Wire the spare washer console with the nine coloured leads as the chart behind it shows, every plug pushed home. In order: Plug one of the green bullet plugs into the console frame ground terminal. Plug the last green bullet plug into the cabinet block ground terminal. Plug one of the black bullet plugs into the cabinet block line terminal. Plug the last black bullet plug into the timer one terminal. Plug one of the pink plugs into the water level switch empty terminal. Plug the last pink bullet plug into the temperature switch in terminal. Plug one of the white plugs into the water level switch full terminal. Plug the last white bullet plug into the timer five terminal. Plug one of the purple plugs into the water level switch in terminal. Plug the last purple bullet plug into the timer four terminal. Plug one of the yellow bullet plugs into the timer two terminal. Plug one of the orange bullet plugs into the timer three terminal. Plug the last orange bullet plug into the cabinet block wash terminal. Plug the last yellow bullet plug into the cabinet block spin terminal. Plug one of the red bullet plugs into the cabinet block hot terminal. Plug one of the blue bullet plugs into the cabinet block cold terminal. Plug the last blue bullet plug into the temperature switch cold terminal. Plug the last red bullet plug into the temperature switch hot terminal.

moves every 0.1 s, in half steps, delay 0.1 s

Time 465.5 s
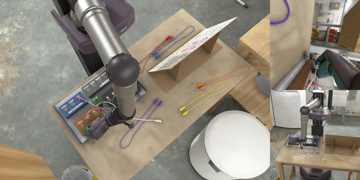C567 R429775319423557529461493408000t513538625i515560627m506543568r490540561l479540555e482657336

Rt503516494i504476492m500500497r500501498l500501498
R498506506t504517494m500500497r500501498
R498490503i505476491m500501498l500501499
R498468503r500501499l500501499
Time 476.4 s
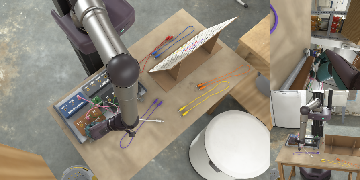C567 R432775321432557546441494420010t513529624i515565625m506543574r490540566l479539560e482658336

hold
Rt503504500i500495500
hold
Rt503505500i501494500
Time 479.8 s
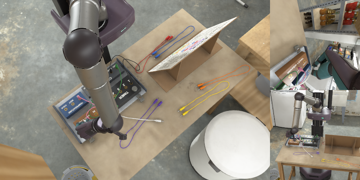C567 R431755321464569562432526431002t513532626i516553626m506544564r490542557l478542552e457627338

R483458507496492453500
R479462509494488454500
R476466510488486455500
R473472510484484457500
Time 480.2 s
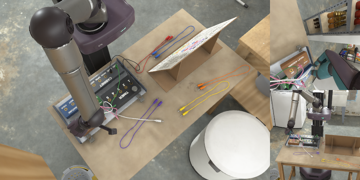C567 R429748321481577560445543428002t513532626i516553626m506545564r490542557l478542552e440614345

R469478512480484459500l501500500
R466486513479484461500
R468496514476484461500t503516495i502488496
R471506514473484462500t503518495i502487496m500500499r500501499l500500499
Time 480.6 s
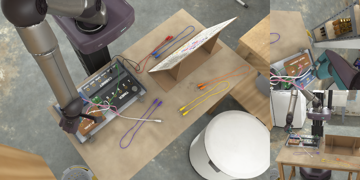C567 R425745322496586551463546419002t513532626i516553626m506545564r490542557l478542552e426606355

R476514513472486463500t503516495i502488496
R479520512471488462500t503518495i502487495
R485524511469490464500t503519494i503485494
R486526510469492464500t503519494i503482493e386544540
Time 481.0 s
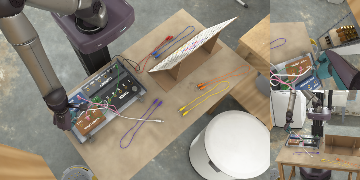C567 R421747324512592538480540410001t513533625i516555626m506545563r490543556l478542551e411607361

R489526509469494464500t503520493i504480492e375558549
R487528508467496464500t503521493e364570561
R488528506465498463500i504479492m500501499r500500499e384574553
R493530507465500463500e414574532
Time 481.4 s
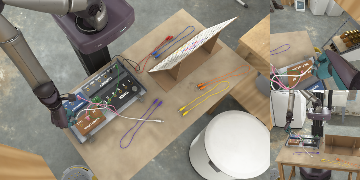C567 R420752324530593522491526404000t513534625i516555626m506545563r490543556l478542551e392615368

R494532508468502462500e441570507
R496536509469504464500e455574490
R497544508475504470500t503516495i503484494e459580486
R498554506482504477500t503511497i502488496e468584480
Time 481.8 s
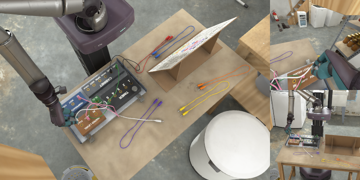C567 R419757324549587505494508401001t512534625i516555626m506545562r490543556l478542551e379627371

R499554504488502486500m500499501r500500501e484570471
R500546503i502487496e494554471
R502530501t502512497l501500501
hold
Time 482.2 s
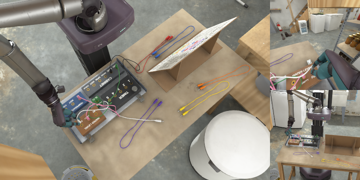C567 R419765325558581496493500400001t513534625i516555627m506545563r490543556l478542551e376639367

hold
hold
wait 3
R503498502
hold
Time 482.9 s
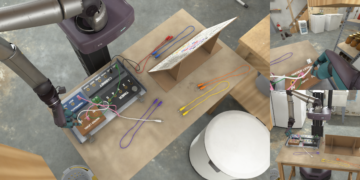C567 R419767325558581496493500400002t513533626i517554626m506545563r490543557l479542552e375641366

hold
hold
R502508494509502501500
R501516488514504500500
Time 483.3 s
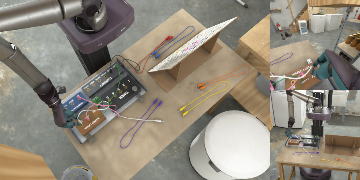C567 R419767325558581496493500400002t513533626i517554626m506545563r490543557l479542552e375641366

R501516488513504502500
R502512494
hold
R502504501
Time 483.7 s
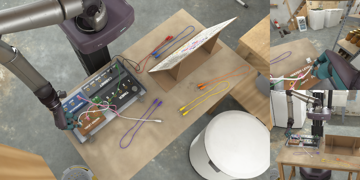C567 R419770323557582501491507401002t513533626i517554626m506545563r490543557l479542552e377641364

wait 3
R502502501
hold
hold
R502502501t503516496i501488496
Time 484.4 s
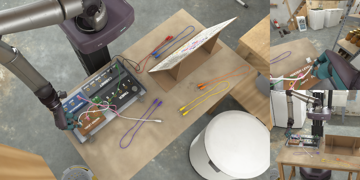C567 R419770323557582501491507401002t513533626i517554626m506545563r490543557l479542552e377642363

Rt503517495i502486495
Rt503519494i502484494r500500499l500500499
Rt503520494i503483494
Rt503521493i503481492
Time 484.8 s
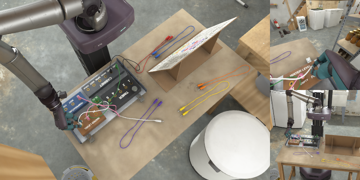C567 R419770323557582501491507401001t513533626i517554626m506545563r490543557l479542552e377642363

Rt503522493i502480492m500501499
Rt504519494i499483493
Rt506520493i501481492
R502500501t506521493
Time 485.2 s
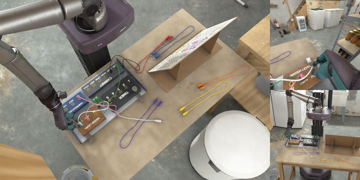C567 R419770323557582501491507401001t511534625i518554626m506545563r490543556l478542551e377642363

R500498503
R502496501
R501496498
Rt505517495i503485494
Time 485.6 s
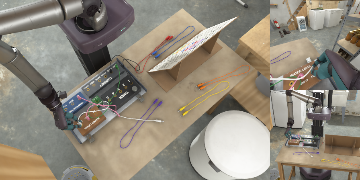C567 R419770323557582501491507401001t512533625i516554626m506546562r490543556l478542551e377642363

R500500497t504513497i502489496
R501502498m500499501
R500504500i501488496r499500501l500500501
R502504501t503512497
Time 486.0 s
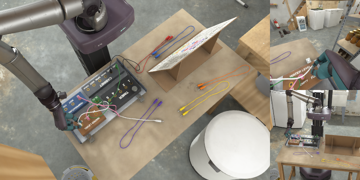C567 R419770323557582501491507401002t513533626i517555626m506545563r490543556l478542551e378642363

hold
Rt502514496i502486495
Rt502516495i503484494r500500499
Rt502517495i503483494l500500499
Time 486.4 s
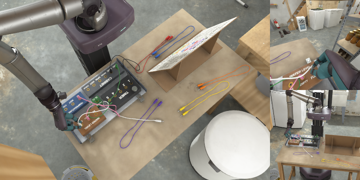C567 R419770323557582500491507401001t514533626i516555626m506545563r489543557l478542552e377642363

Rt502519494i503482493
Rt502521493i503480492
Rt503522493m500501499
hold
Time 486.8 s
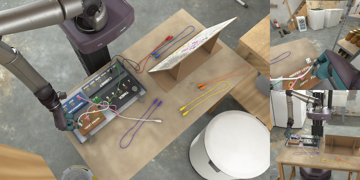C567 R419770323557582500491507401001t513533626i516554626m506545563r490543556l478542551e377642363

R503498502i503480492
R502494504
R503494507
R502494511t503518494i503482493
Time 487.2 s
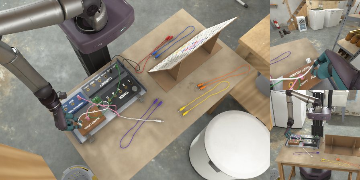C567 R419770323557582501491507401001t513534625i516554626m506545562r490543556l478542551e378642363

R501498508t503513496i502486495r500501499
R501502506t503512497i502488496m500499501
R500504503r500500501l501500501
R502504501
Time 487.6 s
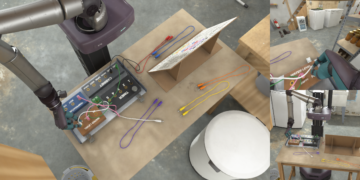C567 R419770324557582501491507401002t513533625i516554626m506545563r490543556l478542551e377641363

Rm500500501
R502502501
hold
hold
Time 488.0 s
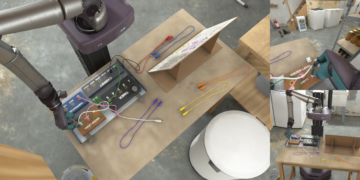C567 R419770324557582501491507401002t513533626i516554626m506545564r490543557l478542552e377642363

hold
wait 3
R502502501
R503504500
hold
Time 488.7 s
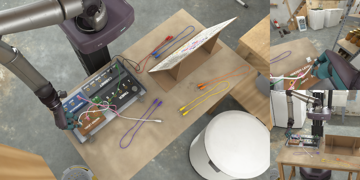C567 R419770324557582501491507401002t513533626i516554626m506545564r490543557l478542552e377642363

Rt501513497
R502502501t500514496i502487495
Rt501515496i503485495
Rt501517495i503484494m500500499r500500499
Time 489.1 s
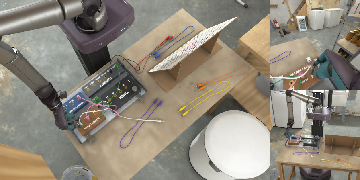C567 R419771324557582501491507401002t513533626i516554626m506545564r490543557l478542552e377642363

Rt502519494i503482493l500500499
Rt502520493i502481492
Rt502522493i503480492
hold
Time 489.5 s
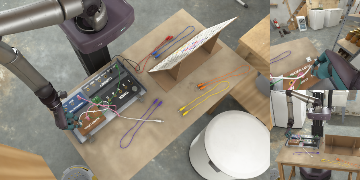C567 R419771324557582501491507401001t513533626i517554626m506545563r490543556l478542551e377643363

Rt503521493
hold
hold
R500502500
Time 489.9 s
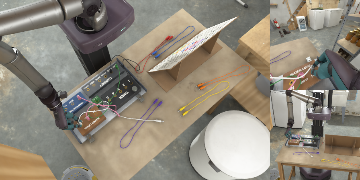C567 R419771324557582501491507401001t512534625i516554626m506545563r490543556l478542551e377643363

R500504500
R500506500
hold
hold
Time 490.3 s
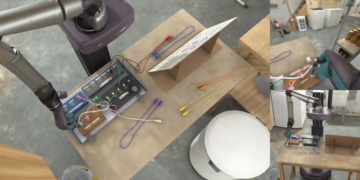C567 R419771324557582501491507401001t512534625i516554626m506545563r490543556l478542551e377643363

R502504501
hold
hold
R502506501t505528489i505473487
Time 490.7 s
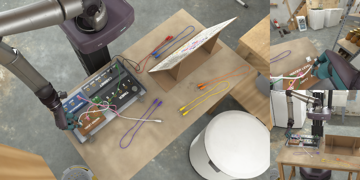C567 R419772324557582501491507401001t512534625i516554626m506545563r490543556l478542551e377643363

R500508503t506532488i506470485
R500510503t505532487i506469484
R500514503
R502516504t506532487
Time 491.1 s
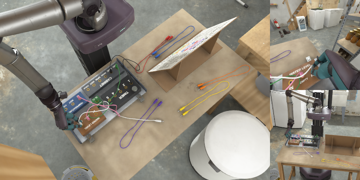C567 R419772324557582500491507401000t512534625i517553626m506545563r490543556l478542551e377644363

R502516504
R502516504
R502516504
R502516504
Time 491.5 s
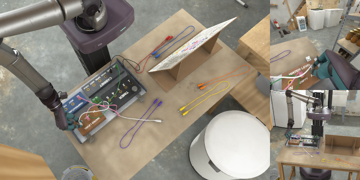C567 R419773324558582500491506401000t512534625i517553626m506545563r490543556l478542551e377645363

hold
hold
R502504504
R502500501t504525491i504477489
R502498501t501509498i501492497
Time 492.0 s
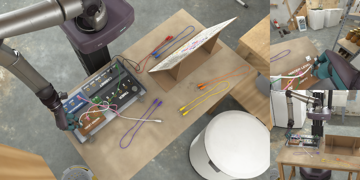C567 R419774324558582500491507401000t512534625i517553626m506545563r490543556l478542551e376646362

R502500501t500499500i500501500
Rt501497500i500503500
Rt501495500i500504500
Rt502491499i498512499m500500502r500499502l501498504
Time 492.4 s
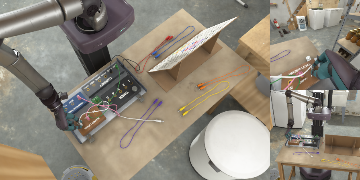C567 R419774324557582501491507401004t512532626i517555626m506545563r490543556l478542551e377645362

Rt502494499m500499507r500498506l500499503
Rt502500499i499507499m500499505r500499504l501498506
Ri500501500l500500503
Rt501503500m500499504r500500502l500500503
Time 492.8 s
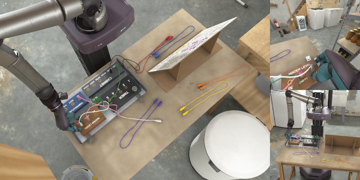C567 R419774324557582501491507401015t514525625i515566625m507544568r490541561l478540555e377646362

Rl500500502
Rr500500502
Rt500501500m500500502r500500502
Rm500501502r500500502l501500501
Rr500500502
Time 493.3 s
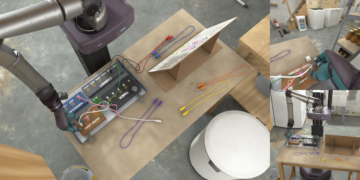C567 R419774324557582501491507401011t515528625i515566626m507542573r490541564l478539558e377645362

hold
Rr500499501l500500501
R497490500r500499501
R492476501
R484454501
R480432501
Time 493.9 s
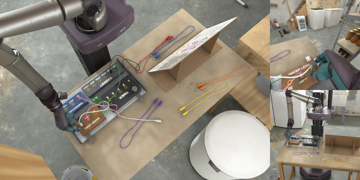C567 R418773324557582501491507401011t515529625i515565626m507543574r490540566l479539560e377644363

R486418500502502497500
R495412497503506492500
R505424493508512486500
R510448493512520476500
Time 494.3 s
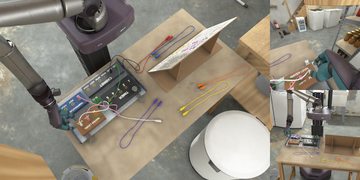C567 R416760323558581500490508401011t515529625i515565626m507543574r490540566l479539560e380632366

R512470494515526469500
R513484492517530466500
R513488492517530466500
R517490490518530464500
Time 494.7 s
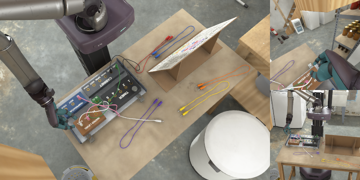C567 R418753322570571498479518404011t515529625i515565626m507543574r490540566l479539560e382627367

R519492491518528464500
R520494489518528464500
R520494489521526463500
R521494491521526463500
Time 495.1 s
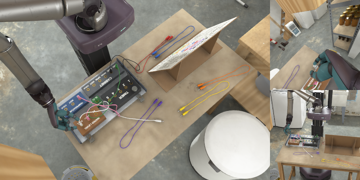C567 R421751320583556492468533411011t515529625i515565626m507543574r490540566l479539560e381629367

R524494490523524465500
R524494490523524465500
R525494489525524464500
R525496489525524464500
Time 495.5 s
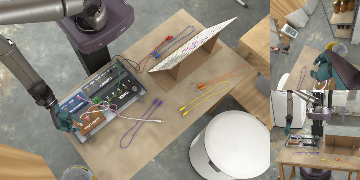C567 R425749317591539485465551422011t515529625i515565626m507543574r490540566l479539560e381632365

R527496490525522464500
R527498490527520465500
R527496490527520465500
R529496491530520465500
